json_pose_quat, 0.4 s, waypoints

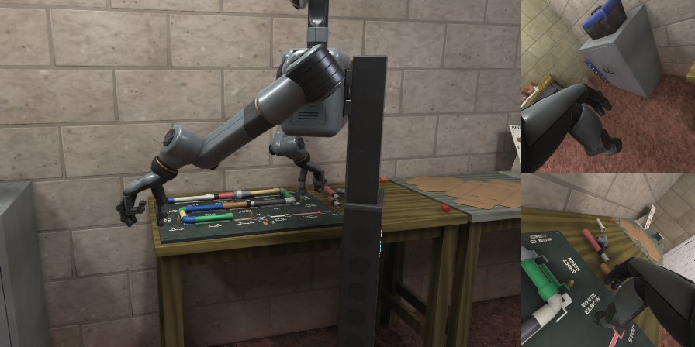R 111 -321 79, -1 -1 -100, -64 -77 1, 54, tips 17 11 123, 27 82 125, 6 82 124, -13 40 67. L 385 455 184, 0 1 -100, -99 -14 0, 56, tips 16 -11 123, 27 -83 124, 6 -83 124, -13 -40 67. Base. Camera -176 1362 543, 28 -93 -23, -96 -28 0
{"right": {"position": [0.111, -0.321, 0.079], "rotation": [0.004, 0.940, -0.342, -0.002], "gripper": 0.054, "thumb": [0.017, 0.011, 0.123], "index": [0.027, 0.082, 0.125], "middle": [0.006, 0.082, 0.124], "ring": [-0.013, 0.040, 0.067]}, "left": {"position": [0.385, 0.455, 0.184], "rotation": [0.004, -0.754, 0.656, 0.004], "gripper": 0.056, "thumb": [0.016, -0.011, 0.123], "index": [0.027, -0.083, 0.124], "middle": [0.006, -0.083, 0.124], "ring": [-0.013, -0.040, 0.067]}, "base": [0.000, 0.000, 0.000]}

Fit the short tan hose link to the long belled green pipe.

{"right": {"position": [0.025, -0.398, 0.069], "rotation": [0.003, 0.870, -0.492, -0.004], "thumb": [0.016, 0.011, 0.123], "middle": [0.006, 0.083, 0.125]}, "left": {"position": [0.385, 0.456, 0.184], "middle": [0.006, -0.084, 0.124]}}
